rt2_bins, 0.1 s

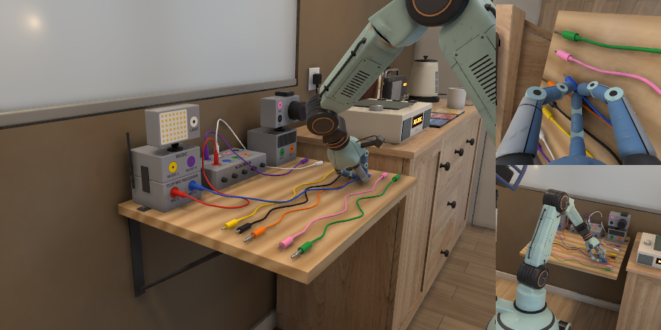R 407 -249 13, -16 -66 -73, 16 72 -68, 7, tips 0 -17 146, 9 2 143, -9 2 143. Base. Camera 17 776 348, 58 -77 -28, -80 -60 0

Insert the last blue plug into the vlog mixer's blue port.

0 128 129 133 128 128 128 255 128 127 129 128 128 128 128 128 128 128 128 128
